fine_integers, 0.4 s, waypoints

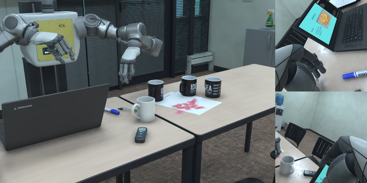R 617 -140 295, 14 46 -88, 83 42 36, 21, tips 14 24 134, 17 76 136, 7 47 81, -11 44 71. L 614 144 161, 0 0 -100, -61 80 0, 40, tips 14 -23 134, 26 -79 135, 7 -78 135, -10 -43 71. Camera 1761 -591 551, -78 54 -32, 57 82 -2
61708,-13977,29525,-14531,-25600,-7391,2137,1426,2430,13405,1672,7648,13577,673,4727,8051,-1078,4393,7142,61426,14375,16069,-10027,29731,58,3991,1402,-2269,13378,2556,-7935,13528,671,-7823,13506,-1012,-4331,7110

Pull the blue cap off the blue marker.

61031,-10789,29679,-11014,-25954,-10004,2146,1370,2491,13410,1657,7694,13581,667,4773,8025,-1075,4344,7099,61981,7875,9549,-4450,31085,-71,3948,1395,-2325,13379,2560,-7864,13529,668,-7825,13495,-1119,-4329,7116
